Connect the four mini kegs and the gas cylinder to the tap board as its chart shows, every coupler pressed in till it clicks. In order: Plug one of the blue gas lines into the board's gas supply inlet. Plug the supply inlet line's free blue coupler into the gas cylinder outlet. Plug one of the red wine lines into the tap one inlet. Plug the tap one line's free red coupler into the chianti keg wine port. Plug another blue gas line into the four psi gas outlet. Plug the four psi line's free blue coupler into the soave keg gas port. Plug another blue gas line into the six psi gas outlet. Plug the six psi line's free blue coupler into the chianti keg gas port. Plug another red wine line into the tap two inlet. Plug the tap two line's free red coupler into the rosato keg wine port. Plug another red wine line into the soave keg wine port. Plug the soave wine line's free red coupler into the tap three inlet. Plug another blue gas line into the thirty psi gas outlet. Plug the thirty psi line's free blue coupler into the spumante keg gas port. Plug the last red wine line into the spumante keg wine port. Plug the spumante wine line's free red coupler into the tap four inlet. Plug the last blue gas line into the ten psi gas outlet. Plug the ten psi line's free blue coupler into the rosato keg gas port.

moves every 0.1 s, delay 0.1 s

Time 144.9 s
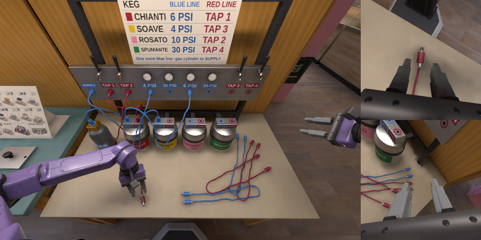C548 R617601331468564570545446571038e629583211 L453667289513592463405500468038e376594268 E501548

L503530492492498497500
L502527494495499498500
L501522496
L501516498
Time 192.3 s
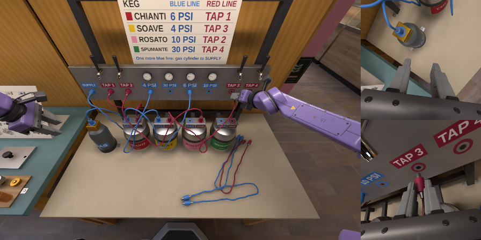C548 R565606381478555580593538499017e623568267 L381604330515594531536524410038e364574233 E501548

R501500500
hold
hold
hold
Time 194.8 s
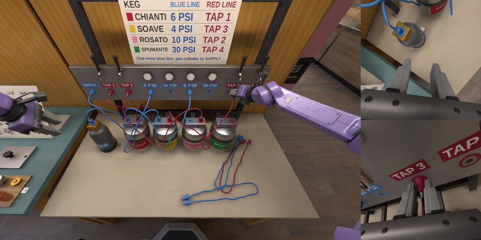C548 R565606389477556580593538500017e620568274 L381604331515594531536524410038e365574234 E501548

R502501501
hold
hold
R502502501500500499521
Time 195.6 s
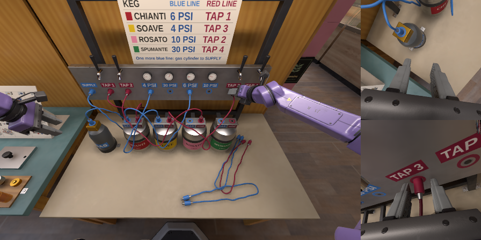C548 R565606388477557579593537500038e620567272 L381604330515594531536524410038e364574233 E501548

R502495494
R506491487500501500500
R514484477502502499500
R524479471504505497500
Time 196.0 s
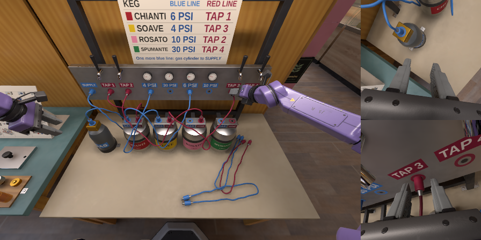C548 R567604385478557579593537499038e621567270 L381604330515594531536524410038e364574233 E501548

R540479472508510493500
R553483477512516489500
R561492485514520486500
R562500491515522484500
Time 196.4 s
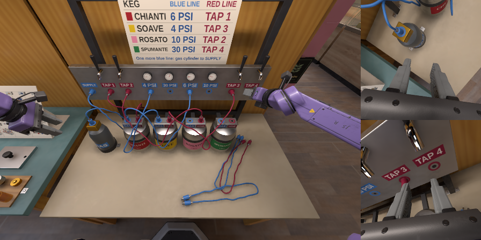C548 R581597376494549587595528490038e628568258 L381604331515594531536524410038e364574233 E501548

R560512494513523483500
R556523494512522482500
R547539491509519483500
R536554489505516485500
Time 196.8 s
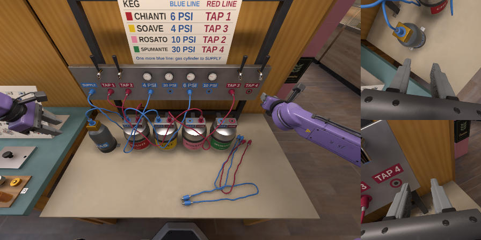C548 R605604373531531590593510465038e630572252 L381604331515594531536524410038e364574233 E501548

R519567488499510489500
R504573488494504493500
R488575487489498497500e494513515
R479574486486494500500
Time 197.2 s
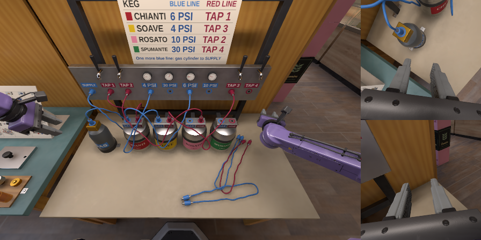C548 R608629368540531586591498458038e628576258 L381604330515594531536524410038e364574233 E501548

R470572484484490504500
R467567483483488506500
R466559483483487507500
R469549485485488507500
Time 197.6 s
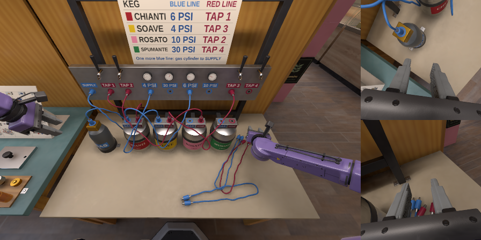C548 R597654363526550582596496472038e626580262 L381604330515594531536524410038e364574233 E501548

R476537489488490506500
R483527492492492505500
R491515496495495503500
R496507498
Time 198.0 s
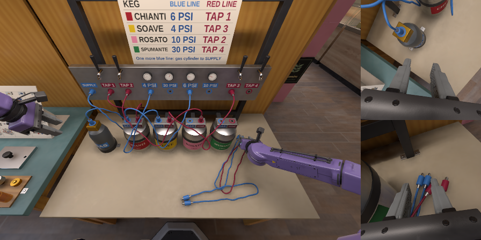C548 R590665360515561578598499482038e625582264 L381604330515594531536524410038e364574233 E501548

hold
hold
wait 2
R506504501499503501500
R512509501498507501540
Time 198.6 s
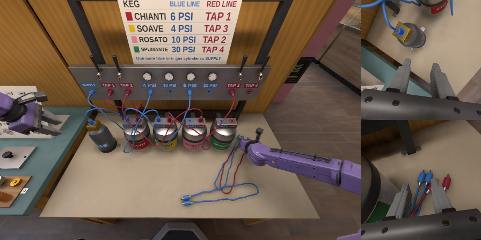C548 R589665360514562578598500483038e625582265 L381604330515594531536524410038e364574233 E501548

R517514501497513501540
R518516500495518502540
R517517499494521503516
R515516499494522503500
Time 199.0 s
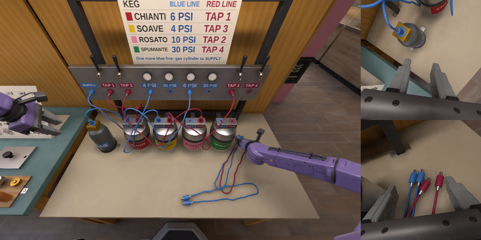C548 R594670360523564573595500469090e623583268 L381604331515594531536524410038e364574233 E501548

R513516498495520502500
R511515499496516501500
R509516499497510501500
R506515500
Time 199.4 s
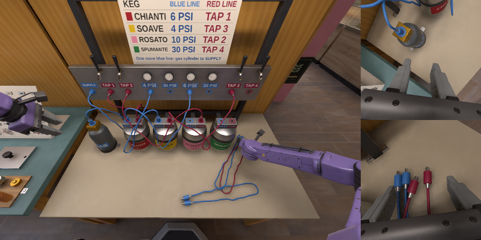C548 R600676360538570561585501447094e618585274 L381604330515594531536524410038e364574233 E501548

R504513500
R502509500
R502505499
R504502498
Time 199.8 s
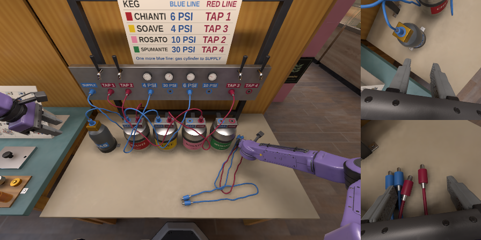C548 R601681360540571558582500443094e616587276 L381604330515594531536524410038e364574233 E501548

R508500497
R510500496
R511499496
R511499496
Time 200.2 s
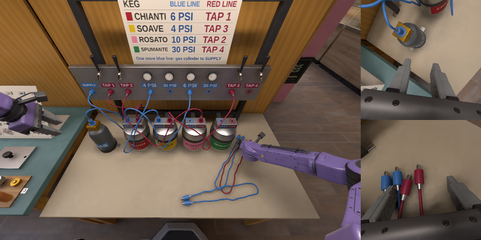C548 R604681358540571558583500444094e618587274 L381604331515594531536524410038e364574233 E501548

R507497497
R503493499500500500460
R498484500500500500460
R495477500500499500460e506493493
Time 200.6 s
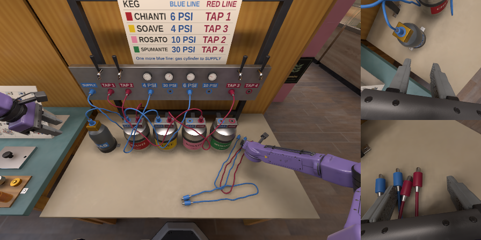C548 R606679358540571558582500443070e620585272 L381604330515594531536524410038e364574233 E501548

R487477501502493499483e507493491
R480481502504487498500e507496490
R474484504505480497500
R471484504506477497500
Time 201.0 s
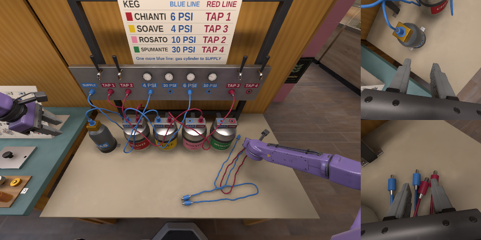C548 R602672358536569563586501450038e622583269 L381604331515594531536524410038e364574233 E501548

R473486504506479498500
R477488502505482498500
R483491502504487499500
R488494501503490499500
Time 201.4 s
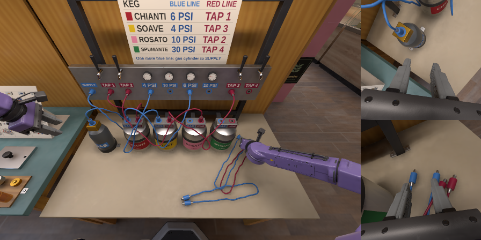C548 R592666359519563575597500476038e624582265 L381604331515594531536524410038e364574233 E501548

R493497501
hold
hold
hold
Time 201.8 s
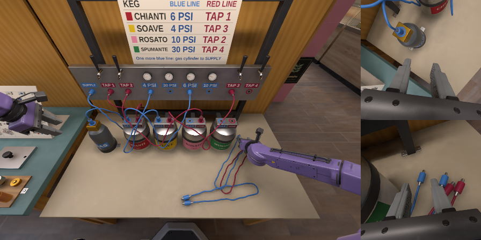C548 R589665360514561578598500482038e625582265 L381604331515594531536524410038e364574233 E501548

R501504506
R503509513
R504516522500501500500
R505522527
R504524526500501500500
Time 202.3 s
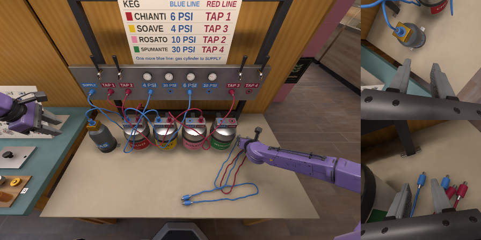C548 R590668364515561578598500482038e622583268 L381604331515594531536524410038e364574233 E501548

R504524521500501500500
R503520514
R501516508
R501512503
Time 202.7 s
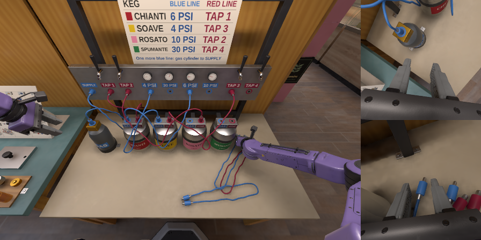C548 R592678372515561577598500481038e616589276 L381604330515594531536524410038e364574233 E501548

R500508501
R500505500
hold
hold
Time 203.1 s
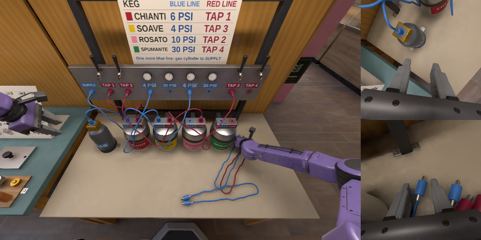C548 R592680373515561577598500481038e615590277 L381604330515594531536524410038e364574233 E501548

R500499500500501500462
hold
R500500500
hold
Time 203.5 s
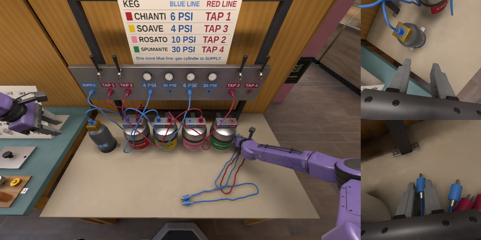C548 R592680373516561577598500480017e615590277 L381604331515594531536524410038e364574233 E501548

hold
hold
R500498492
R500495483
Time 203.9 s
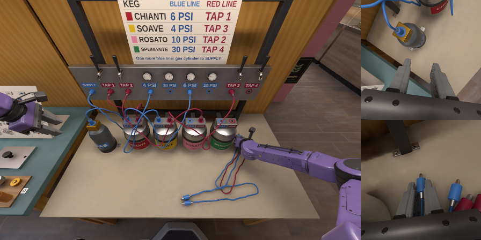C548 R592680372516561577598500480017e615590277 L381604330515594531536524410038e364574233 E501548

R500490469
R499486457
R498484443500499500500
R495484434501498501500
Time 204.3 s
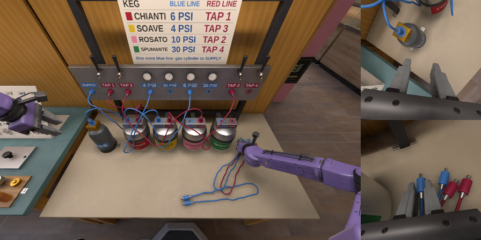C548 R591676358516561577598500480017e622586267 L381604330515594531536524410038e364574233 E501548

R491484430504495503500
R486485431507492505500
R482485437511489507500
R479486444513486508500
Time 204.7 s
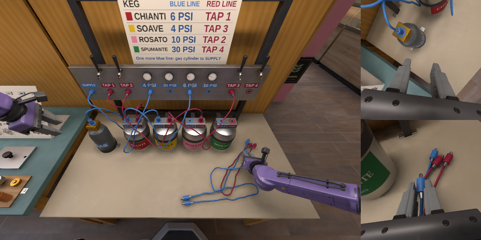C548 R587670334507556582599506488017e631583247 L381604331515594531536524410038e364574233 E501548

R477488452515485509500
R476489459515484509500
R475489463515483509500
R473488466515483509500
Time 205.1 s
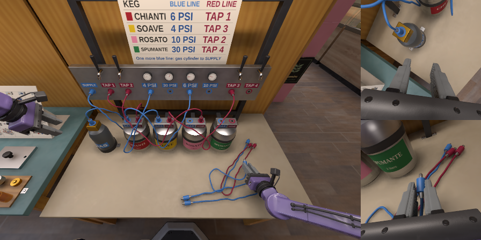C548 R580666319488542590599515506017e632581237 L381604331515594531536524410038e364574233 E501548

R470486466516482510500
R465484466518480511500
R458481465519478512500
R450477466520478512500
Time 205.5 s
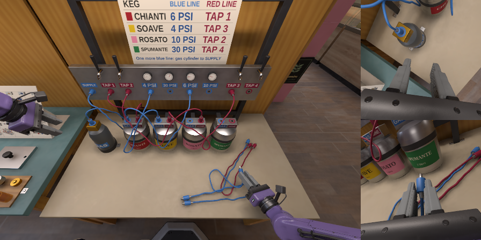C548 R567660306461517590591524535017e632582234 L381604331515594531536524410038e364574233 E501548

R443472470519479511500
R437468476517481510500e494519525
R434464486514485508500
R433462495510490505500
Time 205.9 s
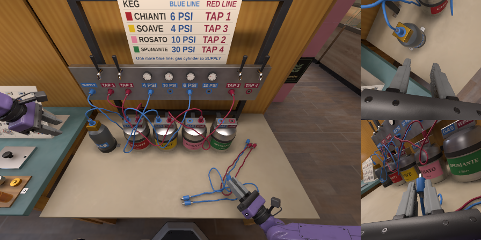C548 R546648297440492580577524559017e631588243 L381604331515594531536524410038e364574233 E501548

R436460507
R438460515502498499500
R442460524499501497500
R446462529496503496500e481513538
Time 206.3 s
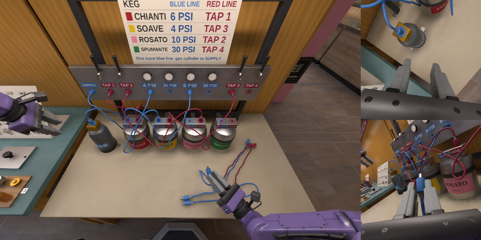C548 R523634301438488577574522563017e626593255 L381604331515594531536524410038e364574233 E501548

R452464534494505495500
R456466536493507494500
R460468539491509493500
R462470542490510492500
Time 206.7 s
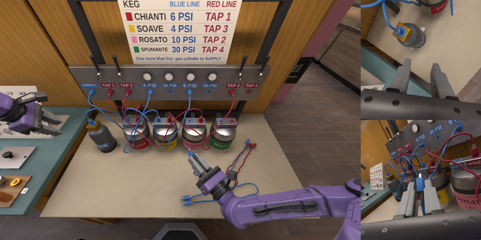C548 R506621315444498583581521555017e617596271 L381604331515594531536524410038e364574233 E501548

R464471547488512490500
R467473551486514489500
R470475555484516488500
R474477558483516488500
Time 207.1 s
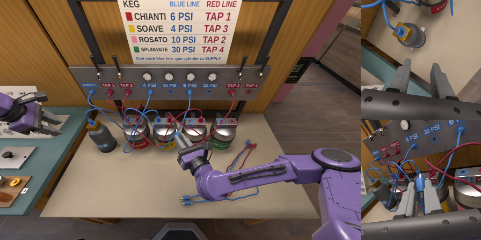C548 R495613330456515589589519541017e605593286 L381604330515594531536524410038e364574233 E501548

R478479561483516488500e448472533
R482482564483516489500e448475526
R487487566484516489500e451481520 Le501498499
R491491567485515490500
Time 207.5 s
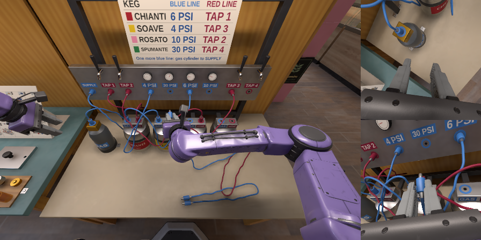C548 R487606352478538590598511519017e586583299 L381604331515594531536524410038e364573233 E501548

R496495563488513492500
R499499556491510494500
R501501544494507496500
R502501533496505497500
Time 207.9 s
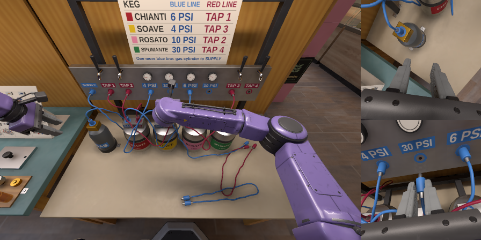C548 R485605376497554584600502502017e567579304 L381604330515594531536524410038e364573232 E501548

R503501520497503498500
hold
hold
hold
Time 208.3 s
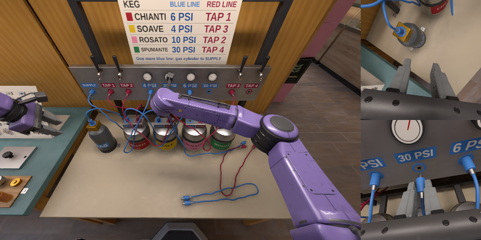C548 R486605381500556583600500500017e564578304 L381604330515594531536524410038e364573233 E501548

hold
hold
hold
R500500505499501500500
R500501510497501500500
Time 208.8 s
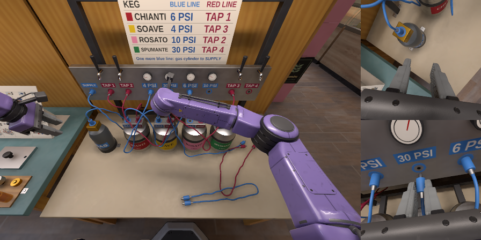C548 R486605381500556583600500500017e564578304 L381604330515594531536524410038e364573233 E501548

R500500512
R500500510
R500500508
R500500506
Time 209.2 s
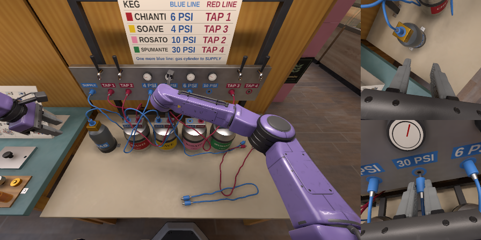C548 R486606384501558581600500499017e561578304 L381604330515594531536524410038e364573232 E501548

R500499506
R500499506
hold
hold
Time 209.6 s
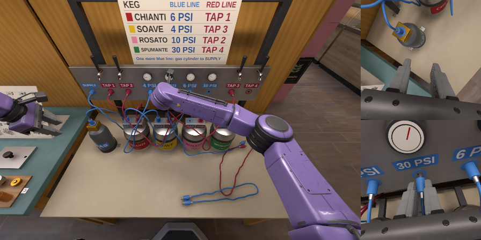C548 R485606386501559581600500499017e560578305 L381604331515594531536524410038e364573233 E501548

hold
R501499502
R501499499
R500498498
R500497498 L500500500
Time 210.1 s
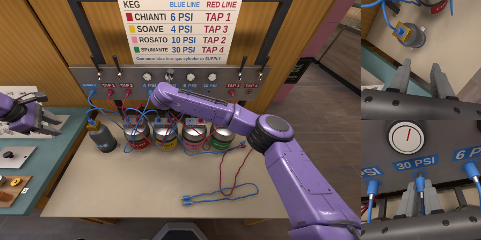C548 R486606385501558581600500499017e561578304 L381604331515594531536524410038e364573233 E501548

hold
hold
R500500502
R501500505
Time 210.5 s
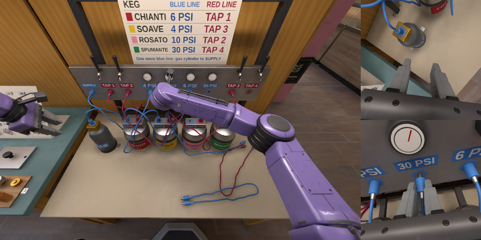C548 R486605385501558582600500499017e561578304 L381604330515594531536524410038e364573233 E501548

R501500506
R501499506
R500500507
hold
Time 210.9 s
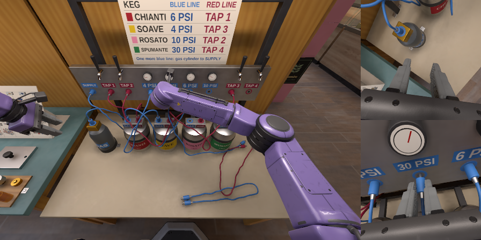C548 R486605386501559581600500499017e560578305 L381604331515594531536524410038e364573233 E501548

hold
hold
R501500503
R501500499
R501503498
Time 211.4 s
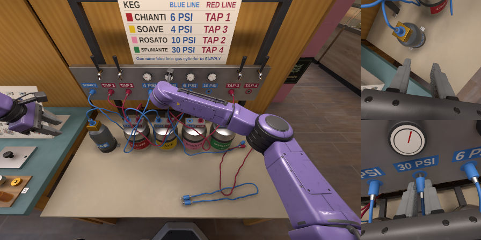C548 R486605386501559581600500499017e561578305 L381604331515594531536524410038e364573233 E501548

R500506498
hold
R500502500
R500500502
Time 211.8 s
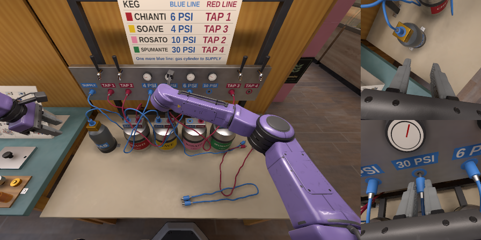C548 R486606385501558582600500499017e561578304 L381604330515594531536524410038e364573232 E501548

R500500505
R500500505
R501500505
R501500504
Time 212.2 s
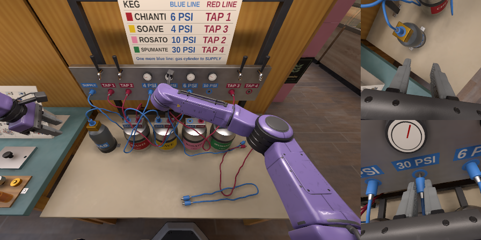C548 R485606386501558581600500499017e560579304 L381604330515594531536524410038e364573232 E501548

hold
hold
hold
R501500505
R502500507
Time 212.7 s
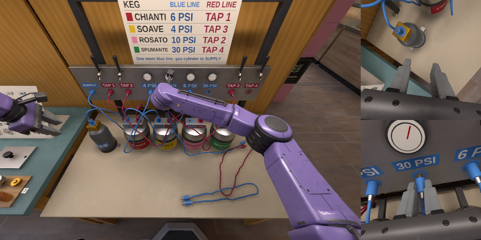C548 R485606386501558581600500499017e560579305 L381604331515594531536524410038e364573233 E501548

R502500509501500500500
R503501511502501500500
R503502512
R504502513502501500500
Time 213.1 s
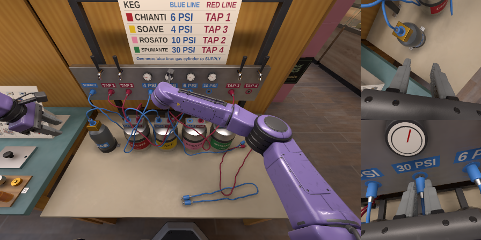C548 R485606388501558581600500499017e559579305 L381604331515594531536524410038e364573233 E501548

R505502516
R506503517
R506503517503501500500
R505503516503501500500
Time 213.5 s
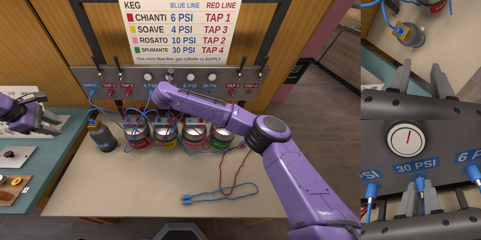C548 R486606389501558581600500499016e559579306 L381604331515594531536524410038e364573234 E501548

R503502511502501500500
R501502507501500500500
R500501506
hold
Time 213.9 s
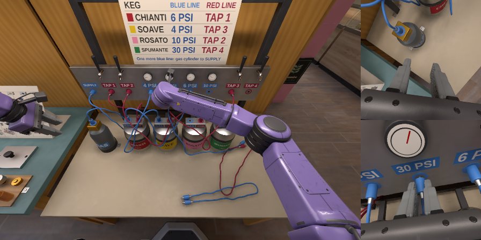C548 R486606388501558581600500499016e559579305 L381604331515594531536524410038e364573233 E501548

hold
hold
hold
R501500502497500500500
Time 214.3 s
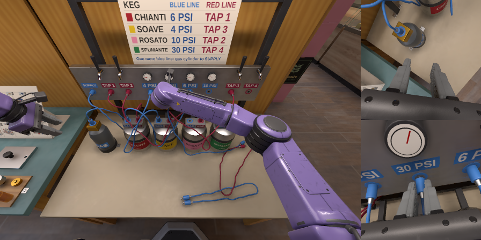C548 R485606388501558581600500499016e559579305 L381604331515594531536524410038e364573233 E501548

R500499498493499500500
hold
R500499497497500500500
R500499497499500500500
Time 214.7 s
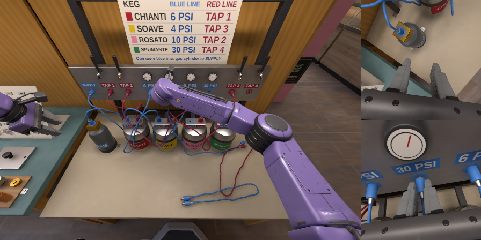C548 R486606387501563578600500499017e559577304 L381605330515594531536524410038e364573232 E501548

hold
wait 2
R500500500
R501500503
R502500505
